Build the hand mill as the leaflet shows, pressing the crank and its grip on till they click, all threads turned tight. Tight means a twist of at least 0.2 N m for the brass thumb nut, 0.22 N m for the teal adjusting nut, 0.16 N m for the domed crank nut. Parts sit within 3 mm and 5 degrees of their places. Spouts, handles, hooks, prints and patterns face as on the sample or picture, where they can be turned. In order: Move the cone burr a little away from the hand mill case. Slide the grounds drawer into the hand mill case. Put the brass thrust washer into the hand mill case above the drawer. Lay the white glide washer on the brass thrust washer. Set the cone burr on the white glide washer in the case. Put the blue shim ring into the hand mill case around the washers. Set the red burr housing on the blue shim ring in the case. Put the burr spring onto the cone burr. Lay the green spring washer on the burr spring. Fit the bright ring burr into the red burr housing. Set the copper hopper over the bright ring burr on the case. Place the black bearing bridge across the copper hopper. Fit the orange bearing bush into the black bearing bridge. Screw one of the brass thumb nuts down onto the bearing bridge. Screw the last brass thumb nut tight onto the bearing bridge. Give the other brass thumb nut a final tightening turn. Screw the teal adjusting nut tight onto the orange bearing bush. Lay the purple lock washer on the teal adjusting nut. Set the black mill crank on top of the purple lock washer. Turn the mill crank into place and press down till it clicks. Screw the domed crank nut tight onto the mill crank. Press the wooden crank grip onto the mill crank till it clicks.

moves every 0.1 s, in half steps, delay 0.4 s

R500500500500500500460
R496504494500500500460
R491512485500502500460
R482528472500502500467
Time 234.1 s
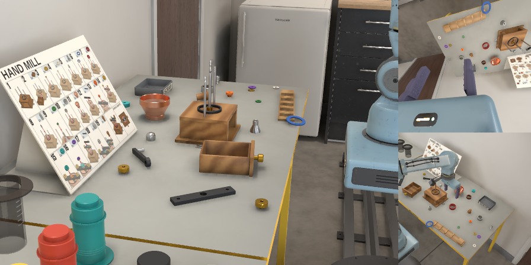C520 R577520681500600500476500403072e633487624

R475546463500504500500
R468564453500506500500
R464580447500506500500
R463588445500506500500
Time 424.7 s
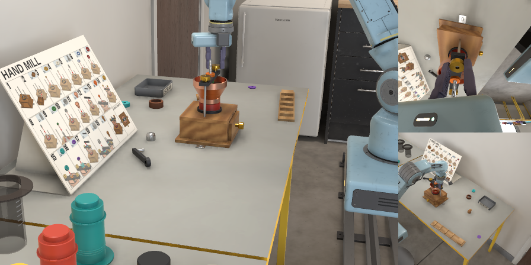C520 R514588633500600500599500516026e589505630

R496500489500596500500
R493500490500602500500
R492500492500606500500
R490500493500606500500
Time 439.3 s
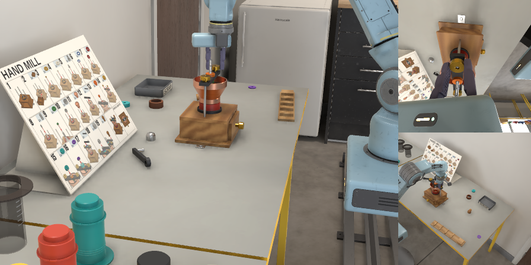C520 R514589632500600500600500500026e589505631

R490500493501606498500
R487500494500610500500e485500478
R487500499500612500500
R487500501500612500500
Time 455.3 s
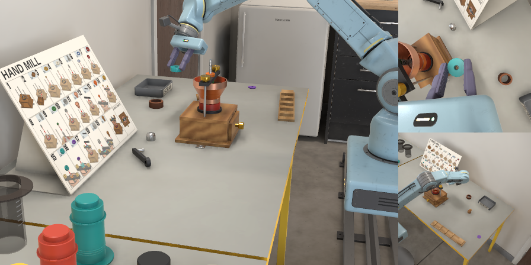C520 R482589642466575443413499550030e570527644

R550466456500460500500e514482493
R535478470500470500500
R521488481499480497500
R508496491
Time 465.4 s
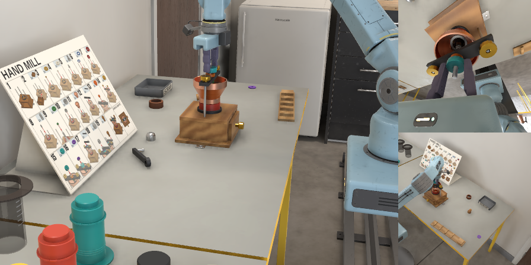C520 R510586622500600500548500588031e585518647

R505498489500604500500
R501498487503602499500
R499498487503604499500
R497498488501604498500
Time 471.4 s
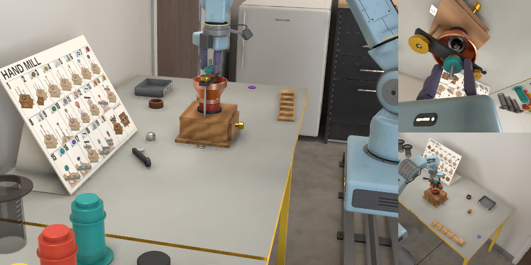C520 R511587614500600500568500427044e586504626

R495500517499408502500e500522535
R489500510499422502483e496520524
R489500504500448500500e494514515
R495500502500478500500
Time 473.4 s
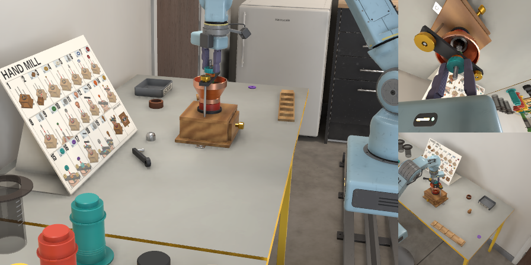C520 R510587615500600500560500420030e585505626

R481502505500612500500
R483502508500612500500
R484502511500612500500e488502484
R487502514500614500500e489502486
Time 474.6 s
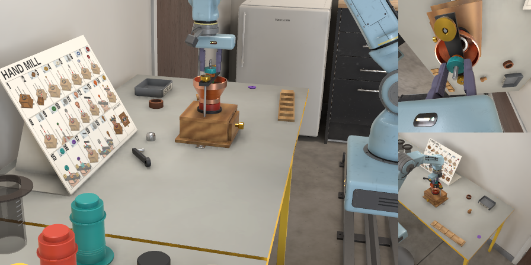C520 R504587619500600500404500528030e578503611

R517502505501608498500
R517502501501596498500
R515502500501578498500
R512502499501546498500
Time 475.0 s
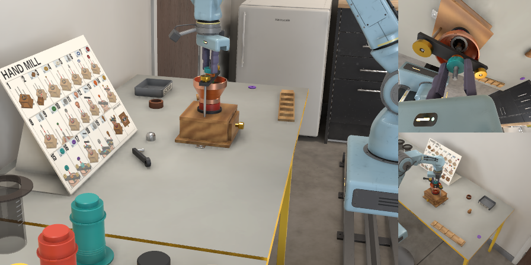C520 R506587621500600500459500591030e578502606

R507502499501518498500
hold
hold
R504502500501498498514
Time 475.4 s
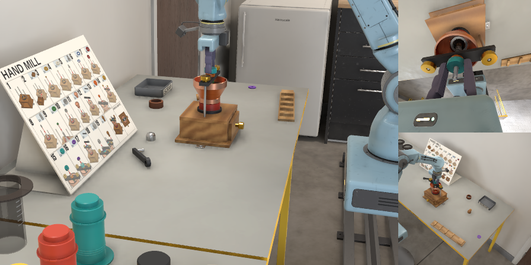C520 R509587622500600500528500596030e579501601

hold
hold
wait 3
R503500499500498500500
hold
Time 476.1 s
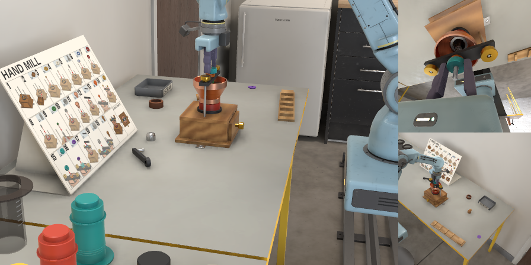C520 R509587622500600500536500593030e579500600

R500500500500498500500
R496500505500476500500
R491500511500448500500e497506523
R485500509500422500500e496508529
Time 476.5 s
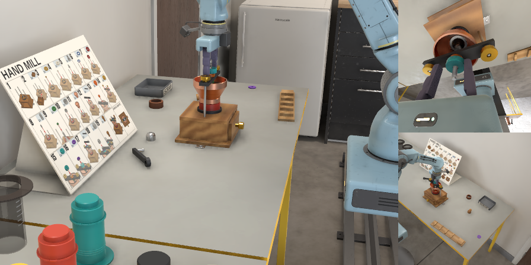C520 R510587622500600500536500593045e579500600

R481500503500400500500
R480500496500390500500
R482500492501388498500
R483500488500388500500
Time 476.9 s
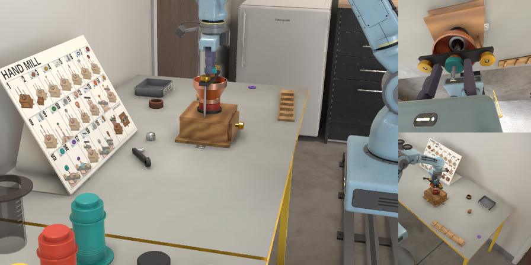C520 R508587623500600500510500599045e579501602

R487500485498388499500
R492500483500388500500e498506525
R493500482500390500500e502506525
R497500481500390500500
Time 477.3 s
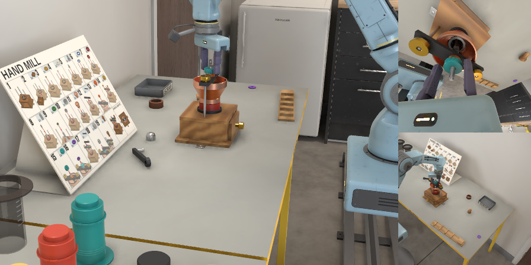C520 R504587622500600500434500575045e577503607

R503502479500388500500
R509500480500388500500
R510500482500388500500
R513500486500388500500e513500525
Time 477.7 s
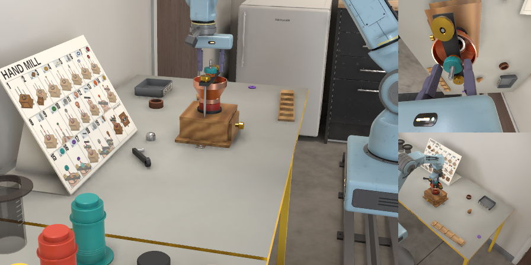C520 R502587618500600500400500502045e577504612

R516500489500388500500
R520500494498388499500
R520500494498388499500
R520500500500390500500
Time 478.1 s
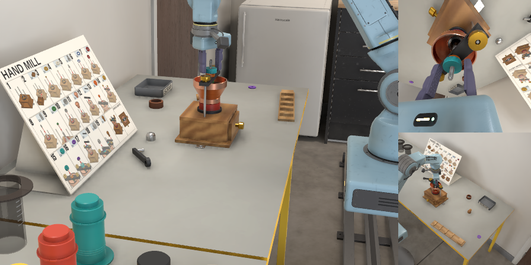C520 R504587614500600500432500426045e579504616

R520500504500392500500e519502530
R518500510500392500500e518506534
R516500514499394502500e518506534
R510500513499404502500e512508532
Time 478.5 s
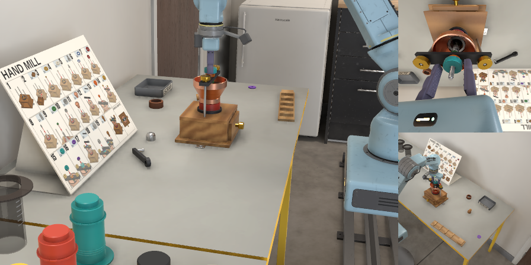C520 R508587613500600500509500400045e582504621

R503500514500420500482
R498500510500446500500
R498500504
R499500502500496500500
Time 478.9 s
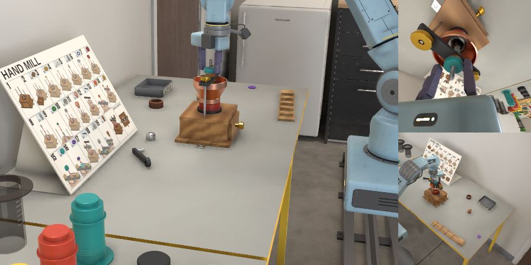C520 R512587615500600500578500437045e586505628

hold
hold
R502500501500502500493
R501500498500518500504
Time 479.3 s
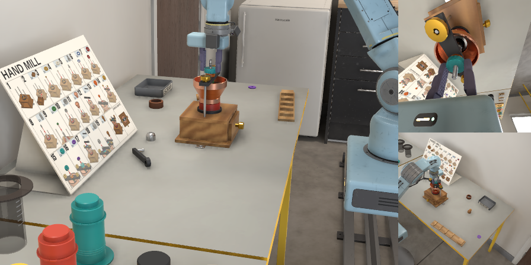C520 R511587617500600500594501465031e586507632

R498500495500546500500
R495500491501572498500
R491500490501594498500
R489500491500604500500e487496475
R486502492500606500500
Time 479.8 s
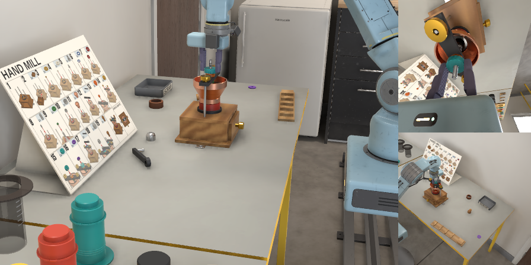C520 R511587617499600500592501460031e586506631

R485502495500608500500
R484502497500608500500
R484502502500612500500
R483502504500612500500
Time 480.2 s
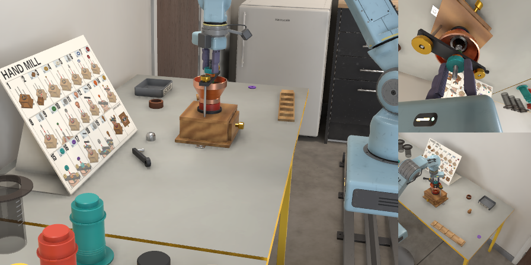C520 R510587615500600500549500413031e584505625

R484502506500610500500e486502483
R487502510500612500500e487502485
R489502510500612500500e488500482
R492502514500612500500e489500480
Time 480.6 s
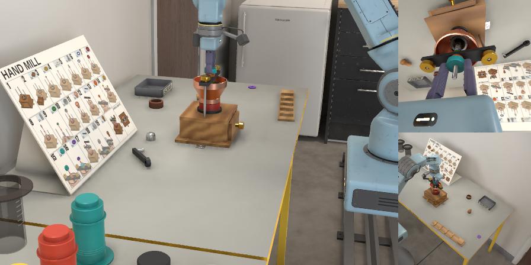C520 R507587615500600500469500405031e581504619

R494502515500612500500e491500481
R496502514500612500500e493498482
R501502513500612500500e495496481
R503502512500612500500e498496479
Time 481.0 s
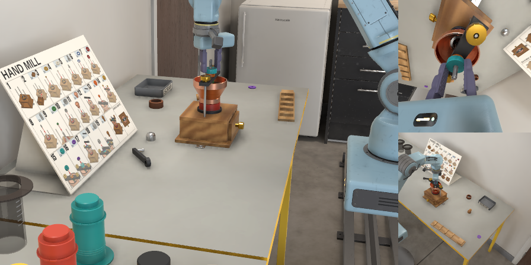C520 R504587617500600500409500459031e579504615

R506502511500612500500e499496478
R509502510500614500500e502494477
R510502507500614500500e502494477
R512502503500612500500e504494476
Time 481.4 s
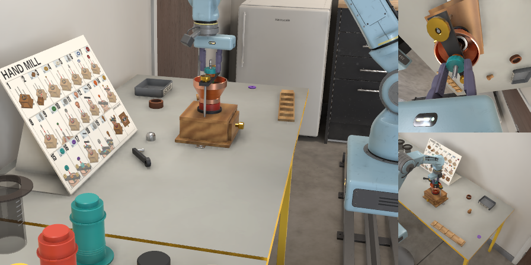C520 R504587620500600500409500541031e578503611

R513502501500604500500e503494477
R509500500500586500500e502494481
R507500499500560500500e501496487
R502500501500528500500
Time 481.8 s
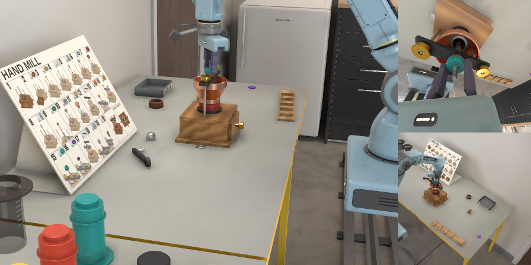C520 R507587622500600500469500595031e578502606

hold
hold
R497500501500500500513
hold
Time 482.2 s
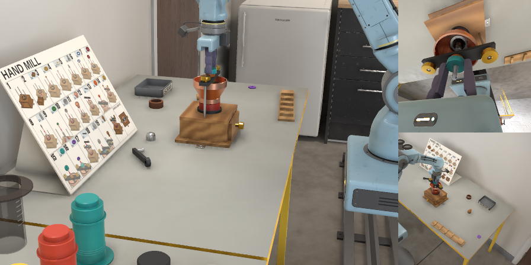C520 R509587622500600500532500595031e579500601

hold
hold
R499500502500488500500
R498500505500460500500
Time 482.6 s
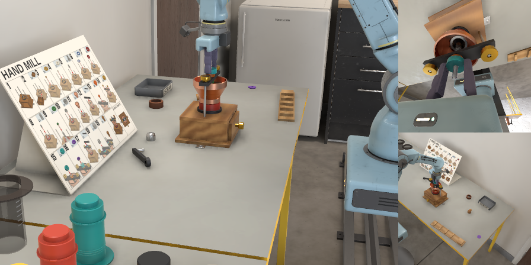C520 R509587622500600500535500594033e579500601

R494500508500432500500
R487502505500408500500
R481502498500392500500
R479500493500388500500
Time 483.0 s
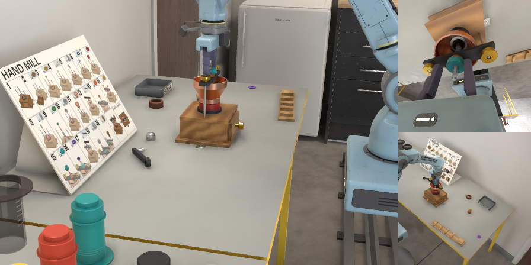C520 R509587622500600500528500596044e579501602

R482500490500388500500e495510526
R486500487500388500500e497508527
R489500484500388500500e497508523
R493500482500390500500e498506519
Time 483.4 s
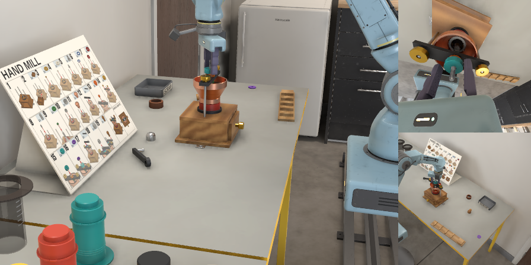C520 R506587623500600500459500591044e578502606

R495500481500388500500e501504518
R500500480500388500500e504502517
R504500480500388500500e507502518
R510500482500388500500e509502519
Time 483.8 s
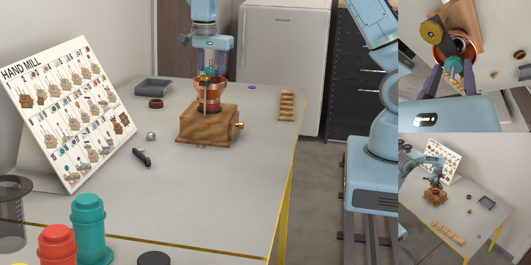C520 R503587620500600500405500530044e577504611

R514500484500388500500e511500520
R515500487500388500500
R517500492500388500500
R519502495500388500500
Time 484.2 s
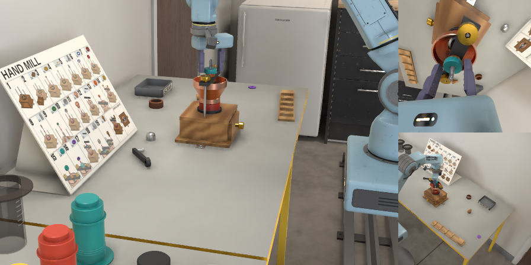C520 R503587615500600500414500449044e578504615

R520500500500390500500
R519500502498392499500e519504532
R519500506498392499500e517506536
R517500512500392500500e518506534
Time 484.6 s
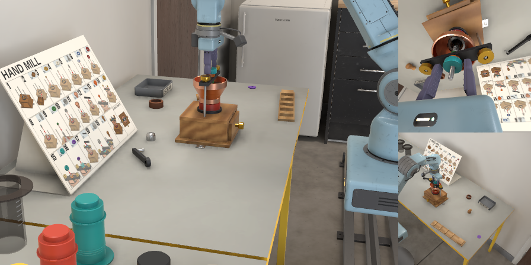C520 R507587613500600500481500402044e581504619

R512500512499398502500
R505500513499414502500
R501500513500434500483
R499500508500466500500
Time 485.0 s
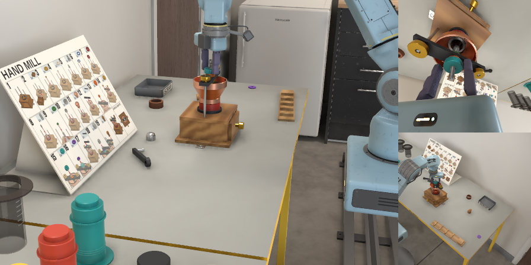C520 R511587614500600500558500419044e584505625

hold
R500500500500500500500
R501500498500500500493
hold
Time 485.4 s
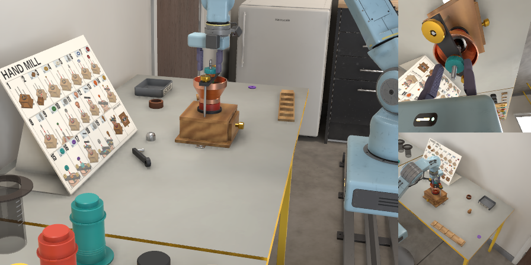C520 R512587617500600500593500464037e586506631

R501500498500510500504
R500500496500534500500
R497500492500562500500
R494500489501588498500e491494476
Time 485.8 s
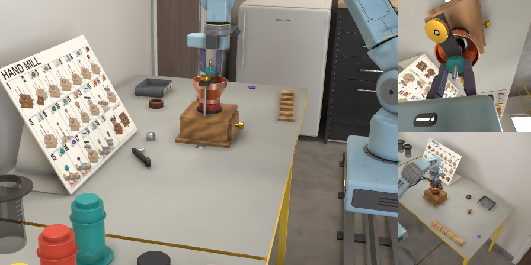C520 R512587617500600500594500465031e586507632

R490500489501602498500
R487500490500606500500
R486500492500608500500
R485500495500612500500
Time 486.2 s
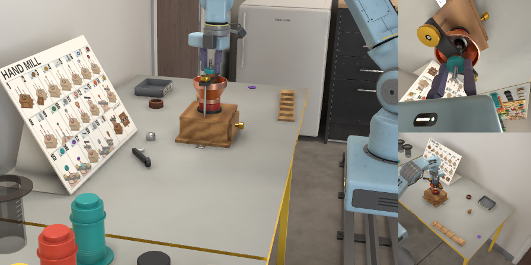C520 R511587616500600500578500437031e586506629

R483500499500612500500
R484500502500612500500e485500480
R485500504500612500500
R486500507500614500500
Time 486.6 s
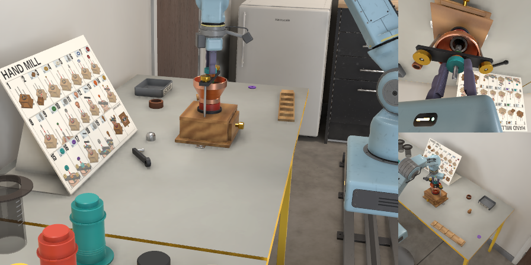C520 R508587614500600500510500400031e583504623

R489500510500612500500
R491500511500610500500
R494500513500612500500e492500483
R498500514500612500500e493500486
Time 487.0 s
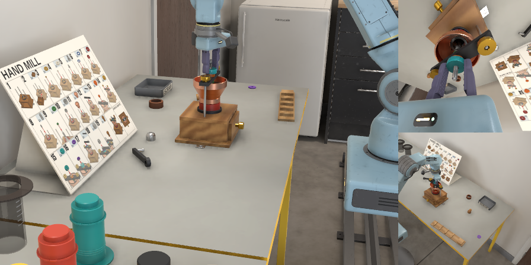C520 R505587615500600500432500427031e580504618

R500500515500612500500e495498482
R505500513500612500500e498496479
R508500512500614500500e499494478
R510500511500612500500e501494478
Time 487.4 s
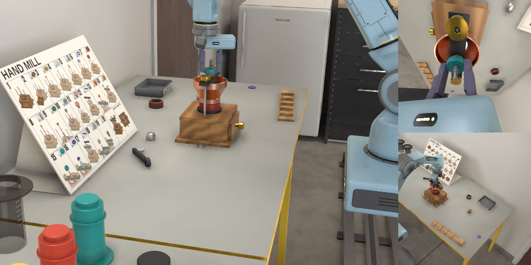C520 R504587618500600500400500502031e578504613

R514500508500612500500e503494477
R515500505500612500500e504492476
R516500503500610500500e504492476
R513500499500594500500e504494480
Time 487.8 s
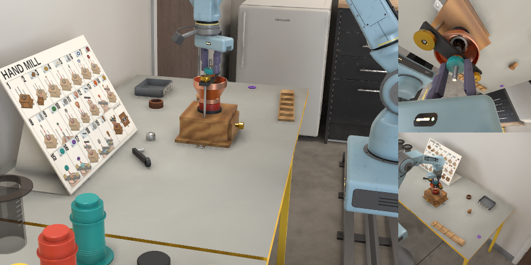C520 R505587621500600500435500576031e578503609

R512500499500570500500
R507500499500540500500
R504500500500514500500
R503500499
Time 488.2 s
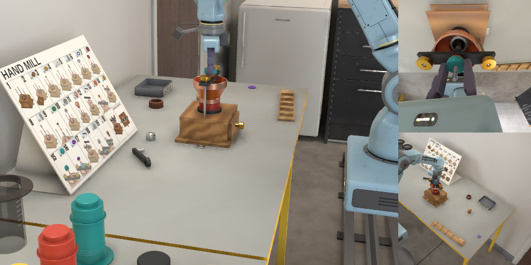C520 R508588622500600500511500599031e579501603

hold
R503500499500498500513
hold
hold
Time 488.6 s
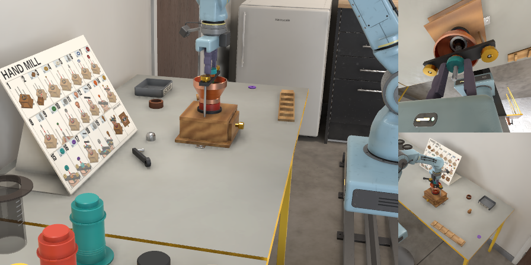C520 R509588622500600500536500593031e579501601

hold
R499500502500494500500
R495500507500472500500
R492500509500444500500
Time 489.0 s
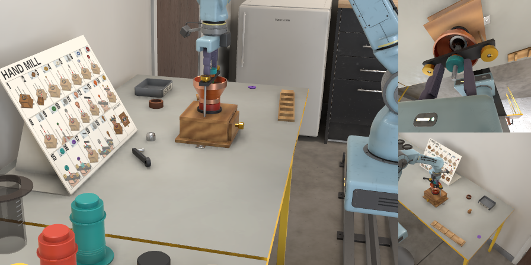C520 R510588622500600500536500593044e579501601

R486502507500416500500
R482502501500396500500
R480500496500390500500
R482500492500388500500
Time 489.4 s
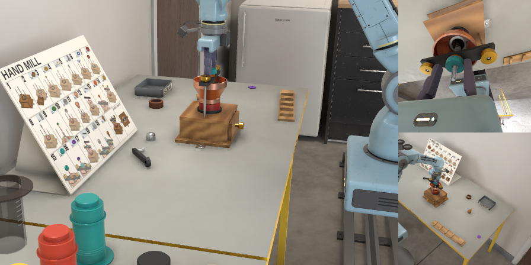C520 R509588622500600500522500598044e579501602

R485500489500388500500e494510528
R487500485501388498500e496508529
R490500483500388500500
R494500480500390500500
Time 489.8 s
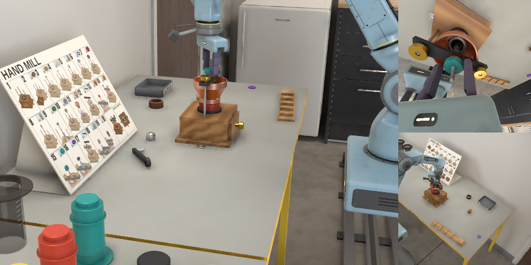C520 R505588622500600500448500585044e578502606

R500500480500390500500
R504500480500388500500
R508500482498388499500
R510500482500388500500e509504524
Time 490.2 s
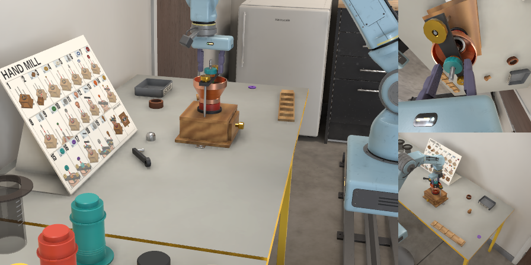C520 R503588619500600500402500518044e577504612

R513500486500388500500
R517500490500388500500
R518500493500390500500
R519500497500390500500
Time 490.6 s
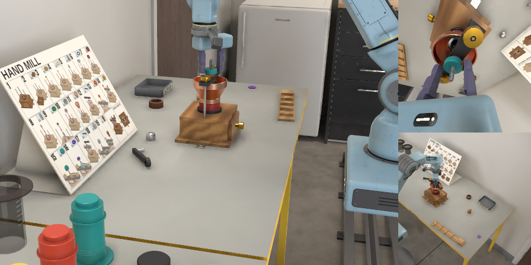C520 R504587615500600500421500439044e578504615

R521500503500390500500e517502531
R519500506500392500500
R518500510500394500500
R515500511498396499500
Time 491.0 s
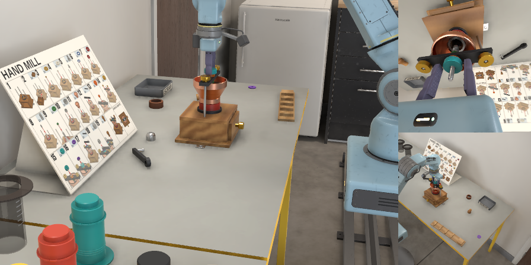C520 R507587613500600500493500400044e581504620

R509500515498408499500
R500500515499424502483
R498500510499454502500e501510522
R501500503500482500500e501508513
